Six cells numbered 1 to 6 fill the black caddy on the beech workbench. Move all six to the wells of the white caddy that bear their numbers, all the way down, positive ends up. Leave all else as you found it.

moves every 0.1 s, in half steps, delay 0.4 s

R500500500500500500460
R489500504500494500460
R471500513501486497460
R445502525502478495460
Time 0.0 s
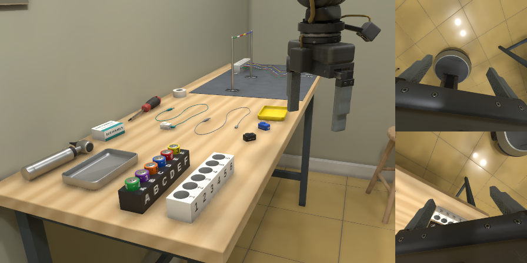C521 R550552395500600500536500407110e544454339 L529535219500600500464500593110e592450195

R421506534502472495468
R406508541504470494500
R405510542504470494500
R403512542505470496500
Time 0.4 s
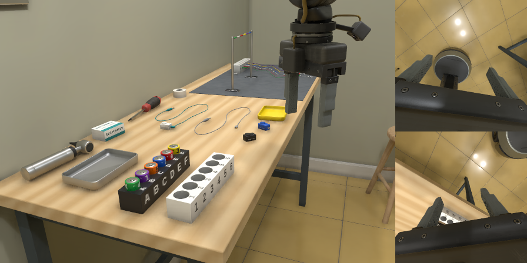C521 R546552397501600501542500409069e544455339 L529535219500600500464500593110e592450195

R402516540503472497500
R402518540503472497500
R405522542505470496500
R405524542506470498500
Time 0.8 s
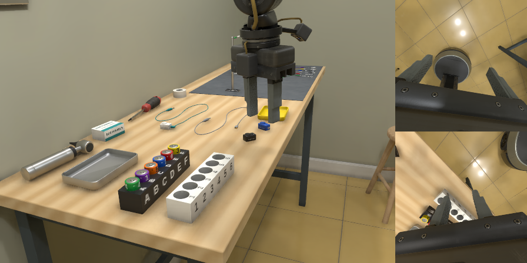C521 R527554405506600503561499420044e540461343 L529536219500600500464500593110e592450195

R403528542506470498500
R410528540506472498500
R423530535506470498500
R442526528506472500500
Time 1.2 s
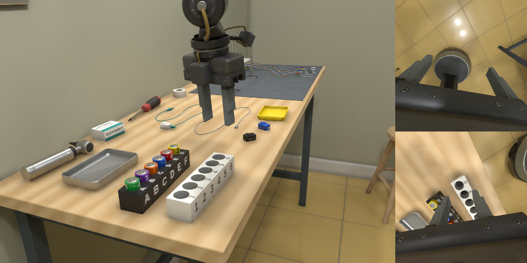C521 R507558414508599508576499435044e537471353 L529535219500600500464500593110e592450195

R458522520506474500500
R474512512504482500500
hold
hold
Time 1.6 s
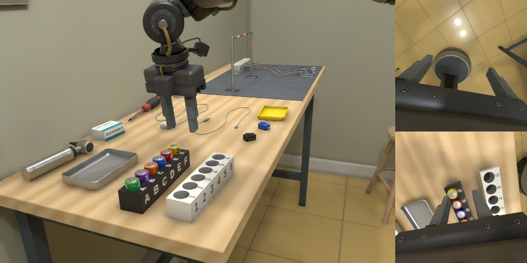C521 R489564421508599513588499452044e537486367 L529536219500600500464500593110e593450195

hold
R500500500
R500504500
R503522501500498500500
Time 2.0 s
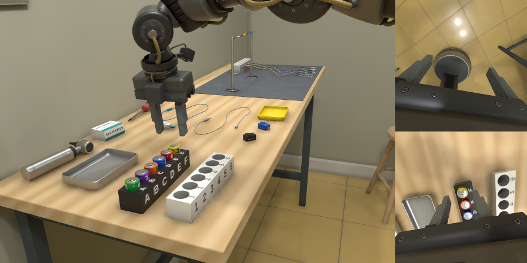C521 R485567423507598516592500461044e537494371 L529535219500600500464500593110e592450195

R504536500
R503536501
R502528499
R502524499
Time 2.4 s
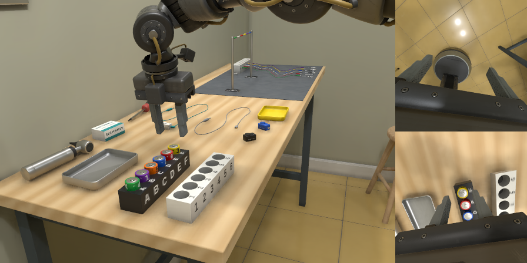C521 R485567423507599516592500461044e537494371 L529536219500600500464500593110e592450195

R502518499
R500510500
hold
hold
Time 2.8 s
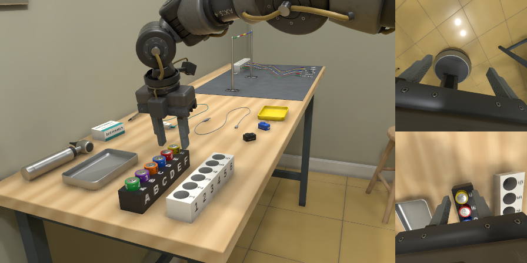C521 R486574423507598516592500462044e535497371 L529536219500600500464500593110e592450195

R500498500500500500460
R500498500500500500460
R500500500500500500460
R502500499500500500472
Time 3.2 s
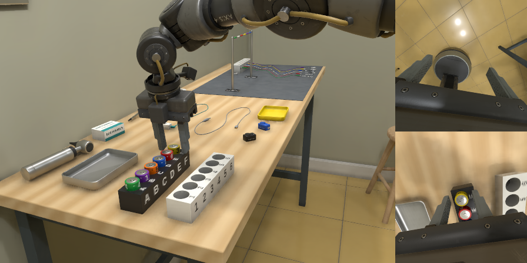C521 R485576423507598516592500462044e535499371 L529536219500600500464500593110e592450195

hold
hold
hold
hold
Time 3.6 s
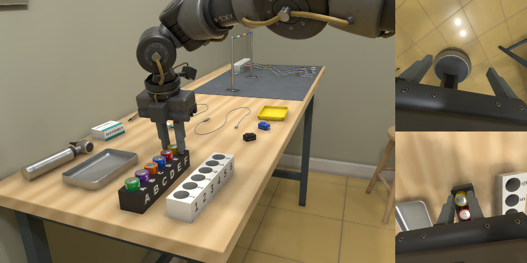C521 R485576423507598516592500462025e535499371 L529535219500600500464500593110e592450195

R500478500
R500454500
R499430498500502500500
R504422494e513460501
R509430478500502500500
R517450460500502500500
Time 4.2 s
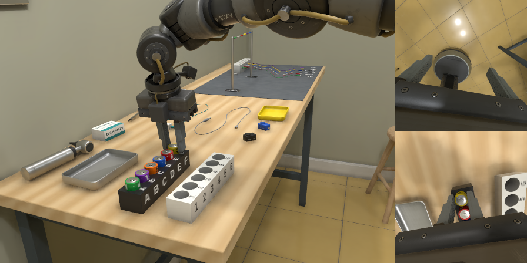C521 R486575423507598516592500462025e535498371 L529536219500600500464500593110e592450195

R526472437
R535488421500502500500
R538496413499504498500 L501500497
R538498413499504498500
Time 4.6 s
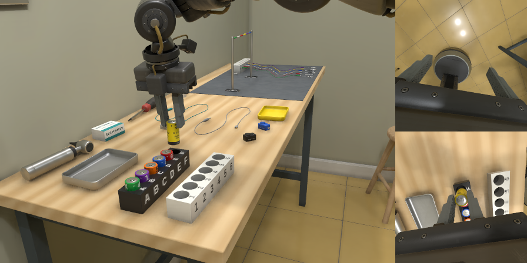C521 R486561422507599516592500461025e537489370 L529535219500600500464500593110e592450195

R534500425
R527502439
R518514461499502498500
R511530477
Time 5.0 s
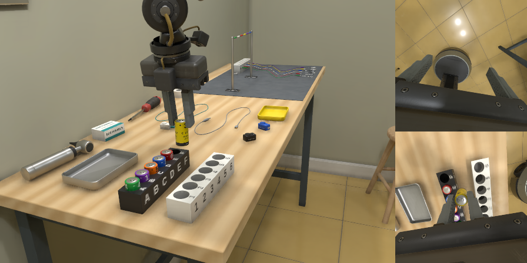C521 R492557407506599516591501459025e531478348 L529536219500600500464500593110e592450195

R505542492500502500500
R501540497500502500500
R500524500
R499508498
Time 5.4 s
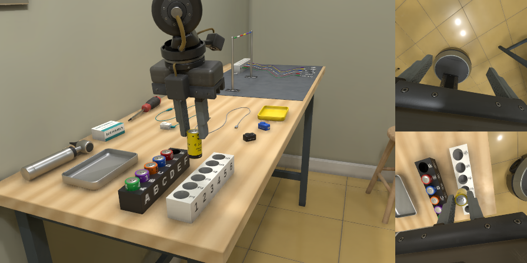C521 R498558394507599516591500458025e529475332 L529535219500600500464500593110e593450195

hold
hold
hold
R500504500
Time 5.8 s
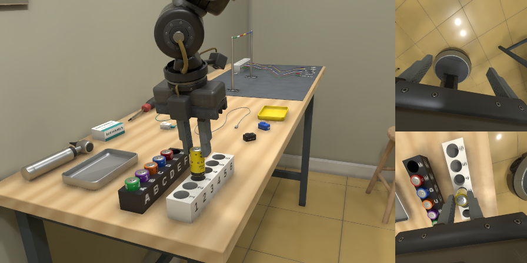C521 R499566393508599515590500457025e526479331 L529536219500600500464500593110e593450195

R502510499
R502516499
R500520500
R500528500
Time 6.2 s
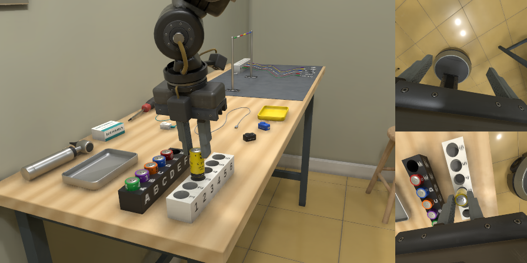C521 R499566393507599515590500457025e526479330 L529536219500600500464500593110e593450195

R500534500
R502534499
R502526499
R502514499
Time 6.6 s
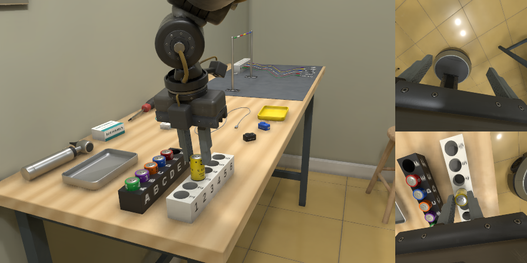C521 R499570393507599515590500457025e526481331 L529535219500600500464500593110e593450195

hold
R500500500
hold
hold
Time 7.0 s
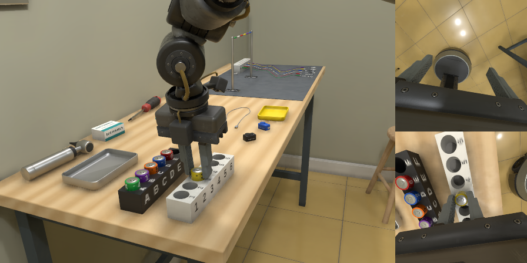C521 R499576393507599515590500457025e524485331 L529536219500600500464500593110e593450195

R500500500500500500511
hold
hold
hold
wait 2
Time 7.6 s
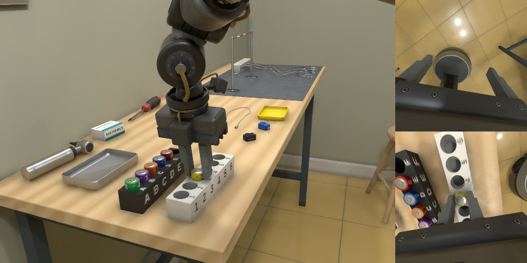C521 R499576393507599515590500457025e524486331 L529536219500600500464500593110e593450195

R500476500500500500508
R498454505500498500500
R486450520
R472460540500496500500
R455480563
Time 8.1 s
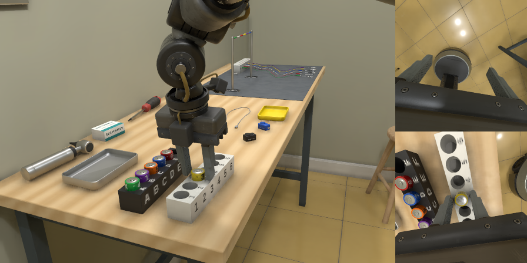C521 R499576393508599515590500457036e524486331 L529536219500600500464500593110e593450195

R446496578500496500500
R447506577
R454508566501496502500
R469510548
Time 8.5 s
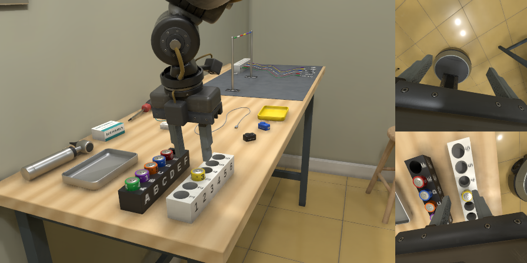C521 R496567397507599515591500458044e526481336 L529535219500600500464500593110e593450195

R479514529
R490512512
R495506504
hold
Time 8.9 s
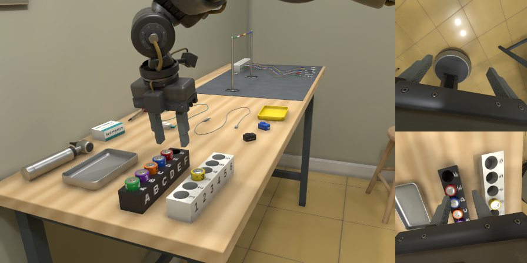C521 R485568412507599515592499460044e531489359 L529536219500600500464500593110e593450195

hold
hold
R500516500500498500500
R500532500
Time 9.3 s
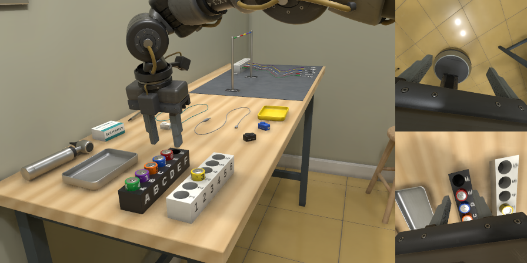C521 R482570416507599516592500461044e533494365 L529536219500600500464500593110e593450195

R500534500
R500524500
R502512499
hold
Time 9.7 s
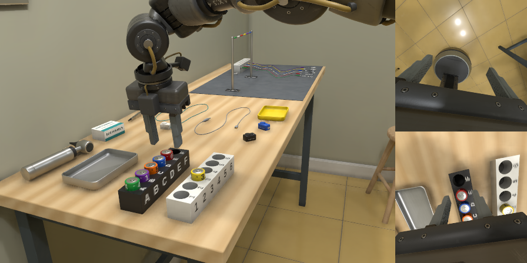C521 R482571416506599516592500461044e533494365 L529535219500600500464500593110e593450195

hold
R500498500500500500460
R500498500500500500460
R500500500500500500460
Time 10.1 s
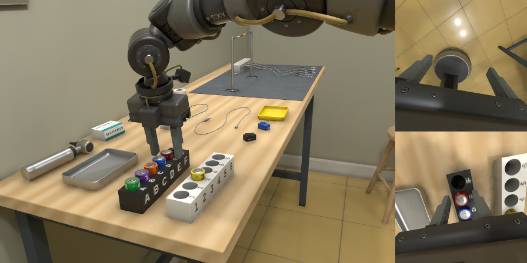C521 R482576416507599516592500462044e532497365 L529536219500600500464500593110e593450195

hold
R502500499500500500471
hold
hold
